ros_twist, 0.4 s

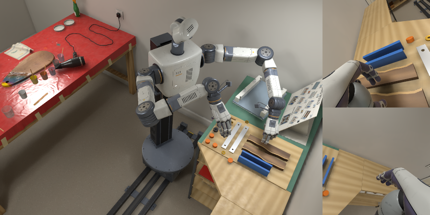R 551 -73 1222, 0 0 -100, 100 0 0, 96, tips 15 -12 123, 21 106 124, 4 106 125, -13 107 122, -28 104 102. L 615 268 948, 0 0 -100, -69 72 0, 39, tips 15 -20 124, 24 -74 125, 7 -74 125, -10 -40 66, -21 -39 60. Base. Camera 1120 -781 2296, -57 36 -74, 53 85 1

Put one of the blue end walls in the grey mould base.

right_twist: {linear: {x: 0.000, y: 0.000, z: 0.000}, angular: {x: 0.00, y: 0.00, z: 0.00}}
right_gripper: {position: 0.096}
right_thumb: {thumb_x: 0.000, thumb_y: 0.000, thumb_z: 0.000}
right_index: {index_x: 0.000, index_y: 0.000, index_z: 0.000}
right_middle: {middle_x: 0.000, middle_y: 0.000, middle_z: 0.000}
right_ring: {ring_x: 0.000, ring_y: 0.000, ring_z: 0.000}
right_little: {little_x: 0.000, little_y: 0.000, little_z: 0.000}
left_twist: {linear: {x: 0.125, y: -0.205, z: -0.023}, angular: {x: 0.00, y: 0.01, z: -0.68}}
left_gripper: {position: 0.039}
left_thumb: {thumb_x: 0.000, thumb_y: 0.000, thumb_z: 0.000}
left_index: {index_x: 0.000, index_y: 0.000, index_z: 0.000}
left_middle: {middle_x: 0.000, middle_y: 0.000, middle_z: 0.000}
left_ring: {ring_x: 0.000, ring_y: 0.000, ring_z: 0.000}
left_little: {little_x: 0.000, little_y: 0.000, little_z: 0.000}
cmd_vel: {linear: {x: 0.000, y: 0.000}, angular: {z: 0.000}}
